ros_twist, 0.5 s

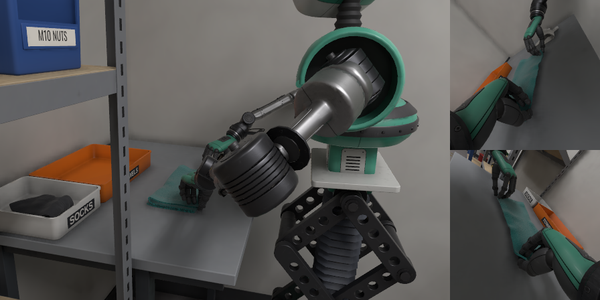R 380 -224 22, 15 18 -97, 59 77 24, 9, tips 15 34 124, 21 56 126, 4 59 125, -12 56 122, -28 60 109. L 362 32 21, 17 -24 -96, -51 81 -29, 10, tips 15 -33 124, 21 -57 126, 4 -60 125, -13 -58 122, -28 -60 109. Base. Camera 106 942 470, 20 -94 -29, -97 -22 5

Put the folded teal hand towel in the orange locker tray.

right_twist: {linear: {x: 0.005, y: 0.004, z: 0.002}, angular: {x: -0.15, y: 0.10, z: 0.00}}
right_gripper: {position: 0.000}
right_thumb: {thumb_x: 0.000, thumb_y: 0.015, thumb_z: -0.001}
right_index: {index_x: 0.000, index_y: -0.018, index_z: -0.003}
right_middle: {middle_x: 0.000, middle_y: -0.014, middle_z: 0.001}
right_ring: {ring_x: 0.000, ring_y: -0.018, ring_z: 0.000}
right_little: {little_x: 0.000, little_y: -0.016, little_z: 0.000}
left_twist: {linear: {x: 0.002, y: -0.004, z: 0.004}, angular: {x: 0.10, y: 0.07, z: -0.02}}
left_gripper: {position: 0.000}
left_thumb: {thumb_x: 0.000, thumb_y: -0.015, thumb_z: 0.000}
left_index: {index_x: 0.000, index_y: 0.016, index_z: -0.003}
left_middle: {middle_x: 0.000, middle_y: 0.014, middle_z: 0.001}
left_ring: {ring_x: 0.000, ring_y: 0.018, ring_z: -0.001}
left_little: {little_x: 0.000, little_y: 0.016, little_z: 0.000}
cmd_vel: {linear: {x: 0.000, y: 0.000}, angular: {z: 0.000}}
